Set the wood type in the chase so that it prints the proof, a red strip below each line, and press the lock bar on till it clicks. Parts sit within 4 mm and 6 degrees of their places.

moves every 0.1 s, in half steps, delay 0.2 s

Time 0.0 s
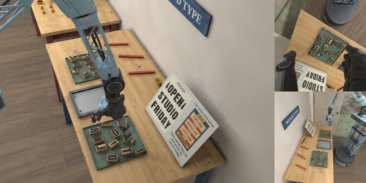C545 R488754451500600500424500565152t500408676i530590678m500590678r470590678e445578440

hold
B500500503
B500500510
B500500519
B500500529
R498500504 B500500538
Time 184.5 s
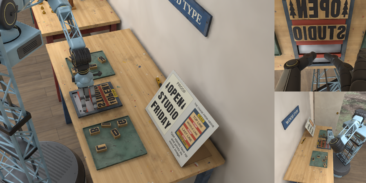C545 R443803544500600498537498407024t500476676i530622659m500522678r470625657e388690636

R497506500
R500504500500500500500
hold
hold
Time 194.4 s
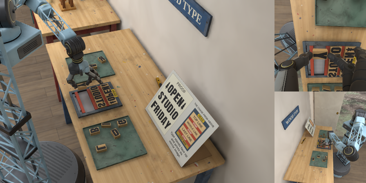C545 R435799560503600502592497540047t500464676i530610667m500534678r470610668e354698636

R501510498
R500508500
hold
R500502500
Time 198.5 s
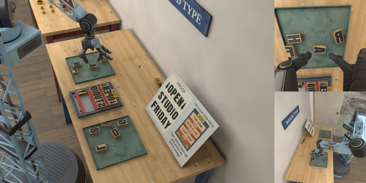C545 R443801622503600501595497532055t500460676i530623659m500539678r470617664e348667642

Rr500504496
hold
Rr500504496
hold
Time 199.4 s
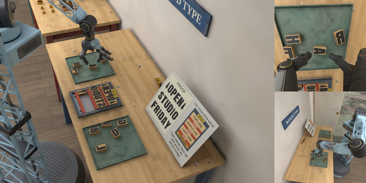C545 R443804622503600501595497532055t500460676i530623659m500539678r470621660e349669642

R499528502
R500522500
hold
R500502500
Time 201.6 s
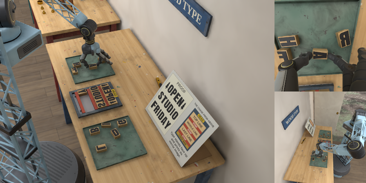C545 R443808622503600501595496532047t500463676i530618662m500534678r470615666e349672641

R497450458e494474501
R495470426499498502500e504492501
R496488402499496502500e512512501
R494496391500496500500e520526500
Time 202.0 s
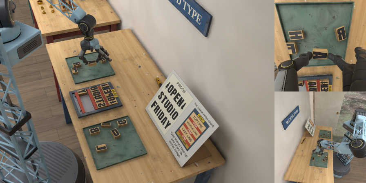C545 R442798614503600501594496533047t500463676i530612667m500534678r470614666e347667641

R491500384500496500500e523536499
R491498384499496502500e527538500
R493498385499496502500e537544497
R493498385499496502500e542548497
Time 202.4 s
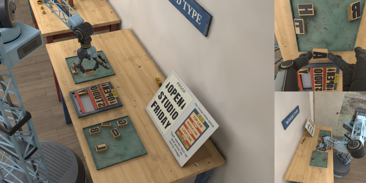C545 R440798590503600502593496536047t500463676i530612667m500534678r470614666e352674641

R493498385499496502500e548556493
R493498388500496500500e550562490
R492498400e552558487
R493502415499498502500e548552486
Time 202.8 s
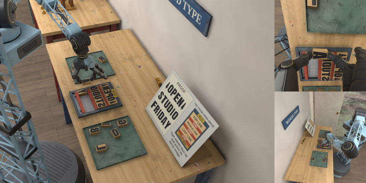C545 R439797565503600502592496540047t500463676i530612667m500534678r470614666e361686640

R496510445499498502500e535542486
R499518472
R499518492
R500514497
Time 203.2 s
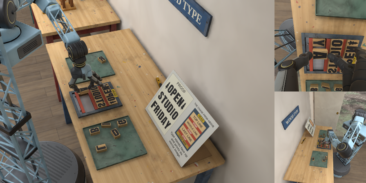C545 R438800552503600502591497541047t500463676i530612667m500534678r470614666e369695637

R500510500
R500508500
hold
R500502500
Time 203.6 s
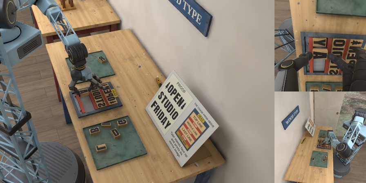C545 R438802552503600502591497541047t500463676i530612667m500534678r470614666e369697637

hold
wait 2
R500510500502500501500
R501518498
R500522497502500501500
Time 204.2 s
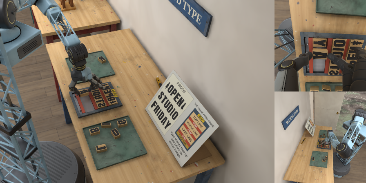C545 R438802552503600502591497541047t500463676i530612667m500534678r470614666e369697637

R497522500
R495516504
R496510505
R498504503
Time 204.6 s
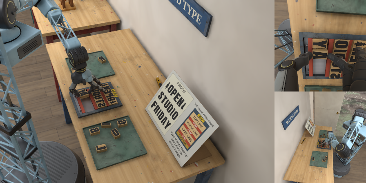C545 R438807552502600503591497541047t500463676i530612667m500534678r470614666e370699636

R499502502
hold
hold
hold
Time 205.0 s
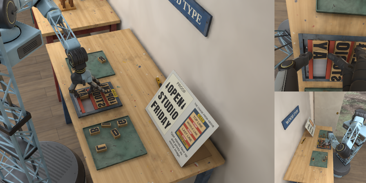C545 R437808553502600503591497541047t500463676i530612667m500534678r470614666e369699636

R500500500t500502500m500498500r500502499
R500502500t500501500m500499500r500501500
Rt500499500m500501500e494508498
R500500500
R500484500t500498500m500501500
R502466497500502500500t500497500i500502499m500503500r500502499
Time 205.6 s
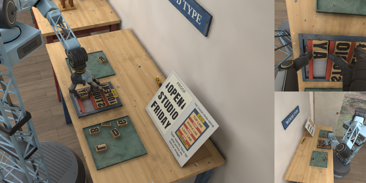C545 R437808553502600503591497541048t500463676i530612667m500534678r470614666e369700636

R517460478500514500500t500497500i500507495m500504500r500506495
R534466458500526500500i500509493r500507494
R550478435500540500500i500509493r500508493e608498485
R560490420500548500500i500507495r500506495e628504475
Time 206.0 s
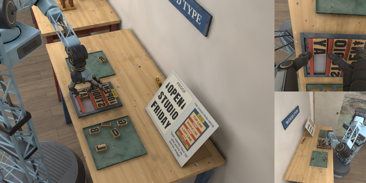C545 R440802550502600502594497534053t500461676i530616664m500537678r470616664e377696637

R563496415500550500500r500504496e635506466
R565496416498550499500i500501499e633496459
R565496416498552499500i500501499r500501499e627494453
R564496418498552499500i500503497e621490448
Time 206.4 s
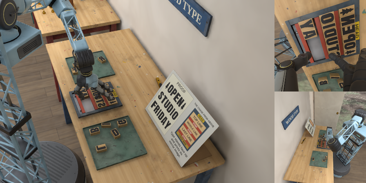C545 R453799533503600502600497500055t500460676i530623659m500538678r470623658e405696630

R562496416498550499500e615488443
R564494418498550499500e608486438
R565496416498550499500e600488435
R565496416498550499500e596484432
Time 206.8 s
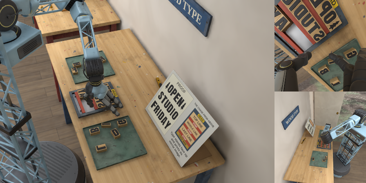C545 R468798513503600500590497458055t500460676i530622659m500538678r470624657e432694617

R564496418497550500500e588484428
R562494419497550500500e581482428
R555496429498544499500e568482436
R546500442498536499500e552490444
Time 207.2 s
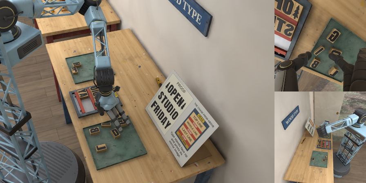C545 R482798495502600498568498427055t500460676i530622659m500538678r470624657e452690601

R527510463498522499500
R512516484498510499500
R504516498
R500510500
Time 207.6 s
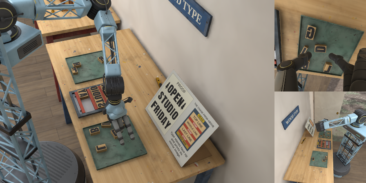C545 R489799486501600498553497415055t500460676i530622659m500538678r470624657e460689592

R498506499
R498504499
hold
hold
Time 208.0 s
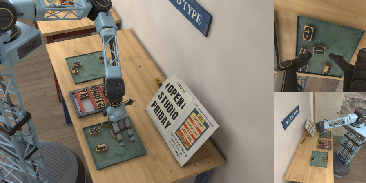C545 R489801486502600497553497415055t500460676i530622659m500538678r470624657e460690591

hold
R499512504
R498524506
R498532506e493522500
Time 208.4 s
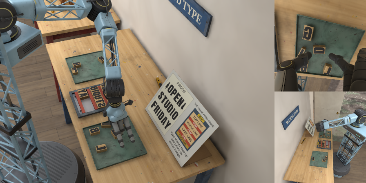C545 R489802486502600497553497415055t500460676i530622659m500538678r470624657e460690591

R500532503e494524498
R500528503
R500522500
R498512499
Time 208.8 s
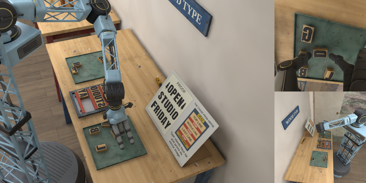C545 R489809487501600497553497415055t500460676i530622659m500538678r470624657e459695591

hold
hold
hold
Rt500503500i500502498m500497500
Rt500505500m500495500
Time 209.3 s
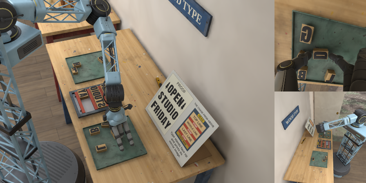C545 R489810487502600497553497415055t500460676i530622659m500538678r470624657e459695591

hold
Rt500505500i500503497m500495500
Rt500501500m500499500
Rt500501500i500502498m500497499r500497503
Ri500500499r500495505
Rt500502499i500500499m500496499r500494505
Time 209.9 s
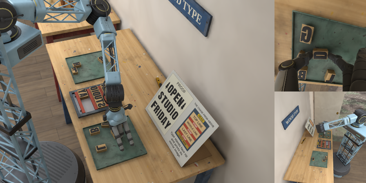C545 R489810487502600497553497415048t500464676i530621660m500535678r470624657e459695591

Ri500501499r500498502
Rr500499501
Rt500502500i500503497r500498501
R500496500t500503500i500503498m500495499r500499501
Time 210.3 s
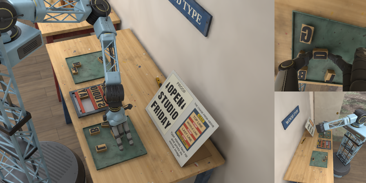C545 R489810487502600497553497415047t500464675i530616664m500534678r470620661e459695591

R500488500i500502498r500499501
R500472500i500502498r500496503
R499452502r500498501e499476512
R488448513500492500500t500503500i500503498m500497500r500499501
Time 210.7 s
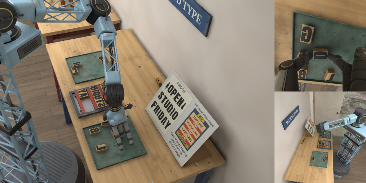C545 R489807487502600497553496415042t500466676i530614666m500531677r470618663e459693591

R471458536500476500500i500504497r500498501
R454474558500460500500t500500501i500512490m500501501r500508493e445498564
R440488575500448500500t500500501e422516574
R448498563502456501500e433518560
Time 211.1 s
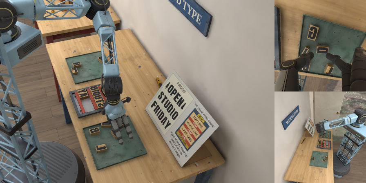C545 R485799492503600497563496422037t500468676i530615665m500528677r470615665e452690600

R475500531502478501500r500504497
R496502505t500500499
hold
Ri500502498
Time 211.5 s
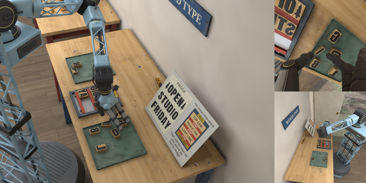C545 R476798502504600498580496441039t500467676i530623659m500530678r470625657e443692608

hold
R504500495500502500500t500497500m500503500
R514500485500510500500t500494500m500507500
R527498470500522500500t500492500i500503497m500508500
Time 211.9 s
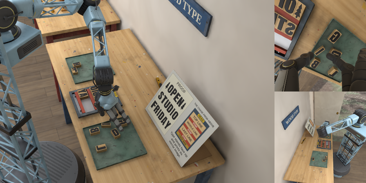C545 R477798502503600498580496440039t500467675i530623659m500530678r470625657e444692608

R544498451500534500500e553488452
R552498439500540500500e560486442
R547500443500538500500e553488445
R535502459500528500500e538490459
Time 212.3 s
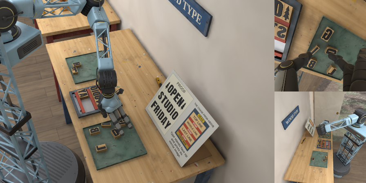C545 R484798494502600498567497426054t500460676i530622659m500538678r470625657e454689598

R518510479498516499500e517502478
R508516493498506499500
R501514498
R500510500
